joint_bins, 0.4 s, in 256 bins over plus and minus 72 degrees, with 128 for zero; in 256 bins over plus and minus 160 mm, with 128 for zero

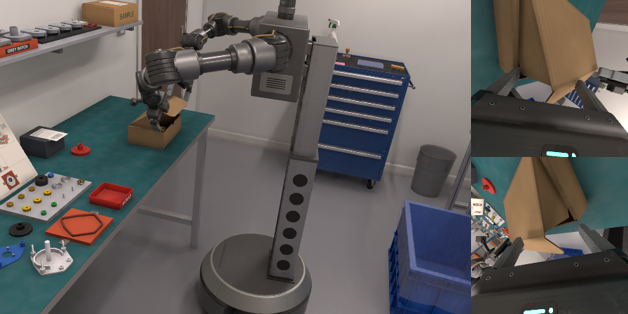R joints 83 39 -103 113 -38 -3 4, 476 -88 155, 7 61 -79, -41 -70 -58, 110. L joints 84 38 -113 103 -26 12 -29, 488 88 135, -4 -71 -70, -6 -70 71, 110. Torso joints 849. Base. Camera 21 1706 791, 8 -90 -44, -98 -14 11

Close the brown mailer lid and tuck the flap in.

136 119 132 127 109 129 181 255 128 128 128 128 128 128 128 255 128 128 128 128
